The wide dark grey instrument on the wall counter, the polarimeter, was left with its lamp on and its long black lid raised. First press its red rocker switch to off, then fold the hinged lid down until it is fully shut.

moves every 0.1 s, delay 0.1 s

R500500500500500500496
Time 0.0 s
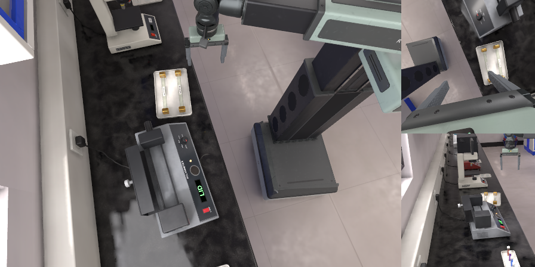C568 R506683395500600500400500491110e530616389

R500500497499501501500
R501500491498503501486
R501499482496506502500
R501499472494509504474
R501498464492512505500
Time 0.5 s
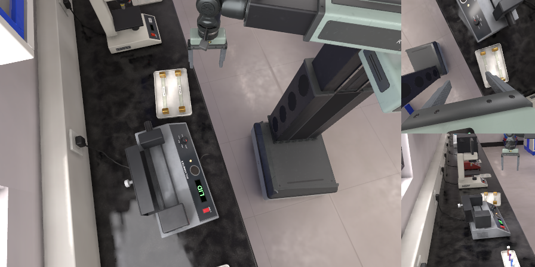C568 R506683390497600496400497498085e532616387

R501497459491514506487
R500496457490514506500
R500494456490514507487
R499493455490515507500
R500492454489515506486
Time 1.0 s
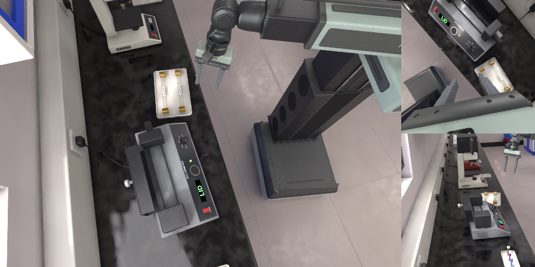C568 R506681367483597482404487525058e541616376

R499491453489514506500
R499490452490514506485
R499489451490514507500
R499488450490514507471
R499487450490514506500
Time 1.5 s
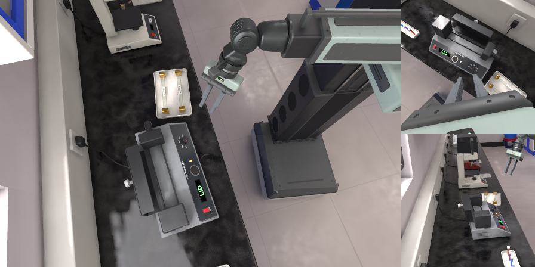C568 R505676341465589472417484553015e553616361

R497487449490514506500
R496486448490514506500
R496486447491513506500
R497486448491512506500
R497486448491512506500
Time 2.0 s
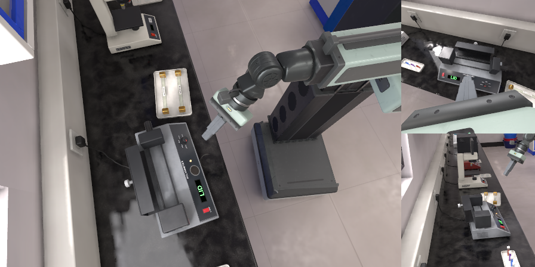C568 R504670313448579469435487575000e563616340

R499486448492512506500
R501486448492511505500
R504486449492511505500
R506486450492511505500
R507487451492510505500
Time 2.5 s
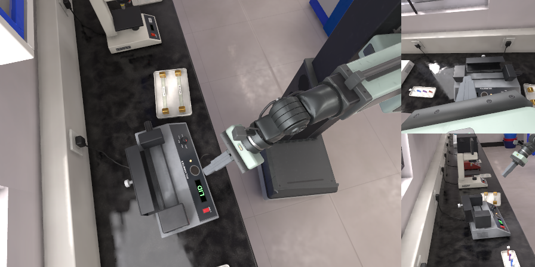C568 R504663284434569471454493589000e571616316

R508488455493509504500
R507491465494507503500
R506493477496505502500
R503496488
R501498496499501501500
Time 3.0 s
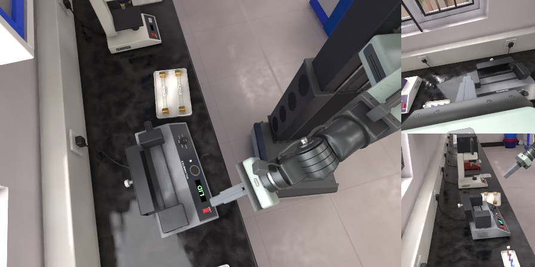C568 R508658265426562474467500594000e579616297

R500499500
R500500500500500500500
hold
R500501500
R500504501e500504501
R500509501e500509501
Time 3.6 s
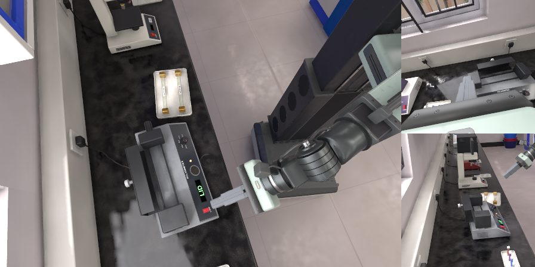C568 R508658265426562475468500595000e579616296

R500514500e500514501
R500518500e500518500
R500521500e499521500
R500524500e498522500
R500528500e497522499
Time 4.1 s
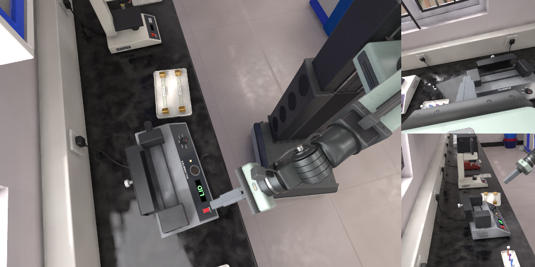C568 R508667265425562474468500595000e579624296

R500529500e497522499
R500526500e498522500
R500525500e499522500
R500524500e499522500
R500524499e500522500
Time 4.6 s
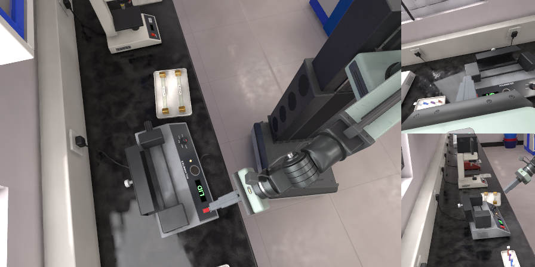C568 R508680265427563475468500595000e578637296

R500524500e500522500
R500525500e499522500
R500525500e499522500
R500525500e499522500
R500524500e500522500
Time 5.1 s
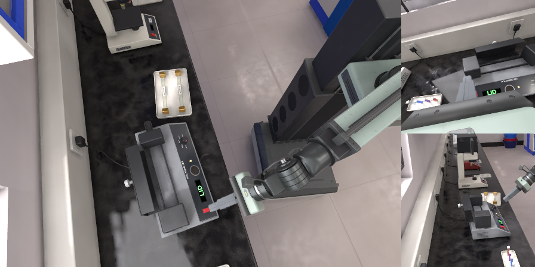C568 R508693265426563475468500595000e578649296

R500524500e500522500
R500526500e499522500
R500526500e499522500
R500524500e500522500
R500524500e500522500
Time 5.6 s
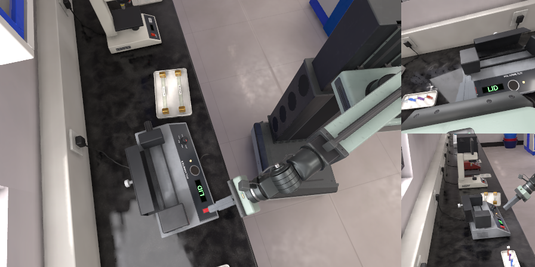C568 R508705265427563475468500595000e578662296

R500525500e499522500
R500526500e499522500
R500525500e499522500
R500524500e500522500
R500524500e500522500
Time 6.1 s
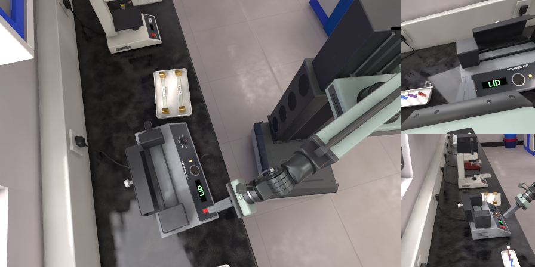C568 R508718265426563475468500595000e578674296

R501522500e501522500
R500519500e502522501
R500514500e501517501
R500509500e500510500
R500504500
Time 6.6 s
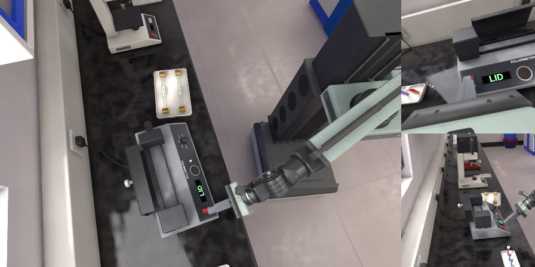C568 R508728265425561474468500595000e579686296

hold
R500500500
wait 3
R498502502500500499500
R497503503
R496503502501500499500
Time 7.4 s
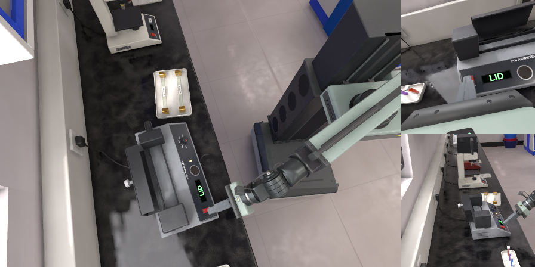C568 R508728265426562475468500595000e578687296

R497503501501500498500
R497504501
R497504501500500498500
R498504501501500498500
R498504500501500498500
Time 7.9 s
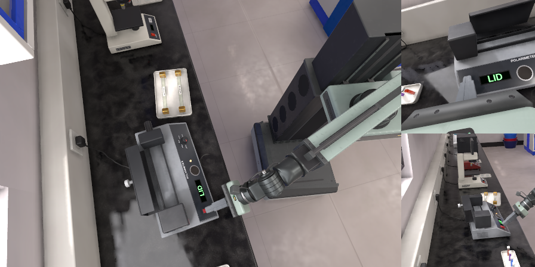C568 R506730266428565475468500595000e575687296

R498503499
R498503499500500498500
R498504500
R498505500501500498500
R500499500500500500500
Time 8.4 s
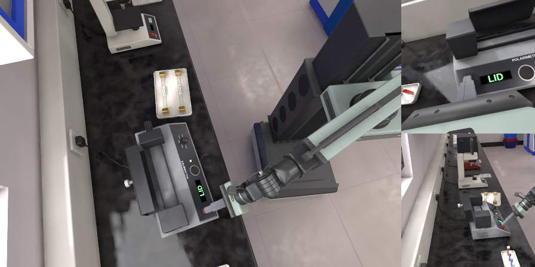C568 R505732266430567476468501595000e573687296

hold
hold
hold
hold
R500500500
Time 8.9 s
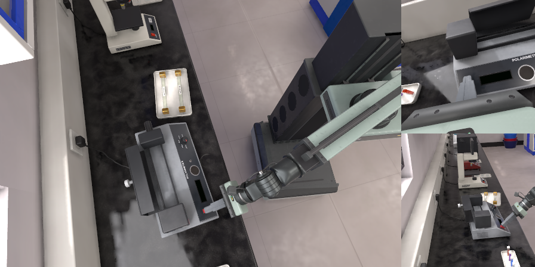C568 R505732266430567476468501595000e574687296

R500498500
R500492500e500493500
R500484500e500485500
R500477500e501480500
R500472500e503478501
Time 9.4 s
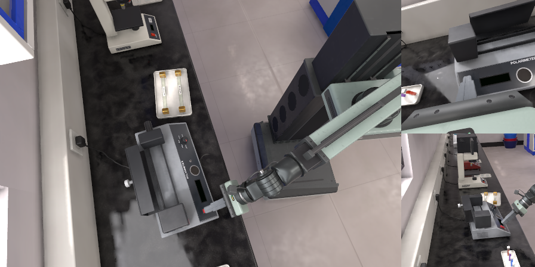C568 R505727266430567476468501595000e574683296

R500471500e503478501
R500473500e502478500
R500474500e501478500
R500475500e500478500
R500478500e499478499
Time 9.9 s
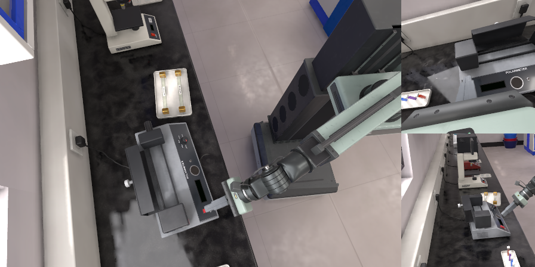C568 R505713266429566475468501595000e574671296

R500484500e497481498
hold
hold
hold
R493498501500500501500
